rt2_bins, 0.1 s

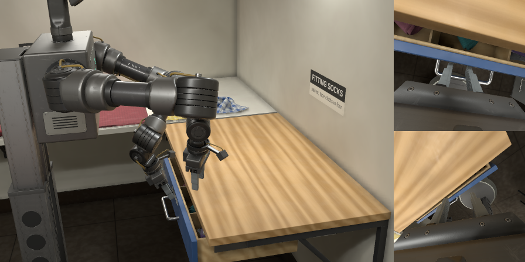R 427 -191 918, 0 21 -98, -45 -87 -18, 50. L 356 50 747, 44 2 -90, 3 -100 0, 31. Base. Camera 227 -1488 1608, 14 92 -37, 99 -17 -3

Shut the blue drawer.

0 128 128 128 128 128 128 140 134 128 128 128 124 128 184 128 128 128
